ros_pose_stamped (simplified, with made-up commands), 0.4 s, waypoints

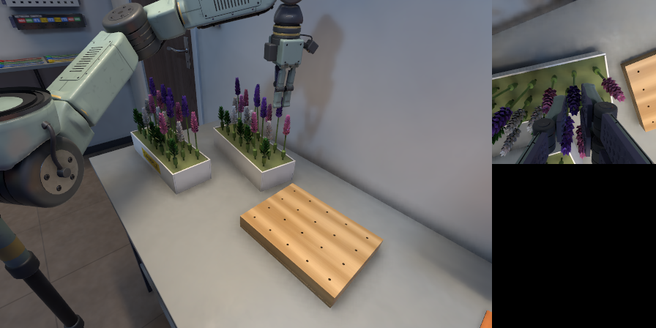R 764 3 234, 0 0 -100, -33 -95 0, 14. Base. Camera 297 -447 461, 51 64 -56, 79 -61 2
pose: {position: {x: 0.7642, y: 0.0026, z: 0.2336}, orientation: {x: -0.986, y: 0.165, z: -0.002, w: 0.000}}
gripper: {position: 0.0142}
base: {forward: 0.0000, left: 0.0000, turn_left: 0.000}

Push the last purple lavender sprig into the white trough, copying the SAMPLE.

pose: {position: {x: 0.7644, y: 0.0025, z: 0.2324}, orientation: {x: -0.986, y: 0.166, z: 0.001, w: 0.001}}
gripper: {position: 0.0295}
base: {forward: -0.0002, left: -0.0003, turn_left: 0.000}
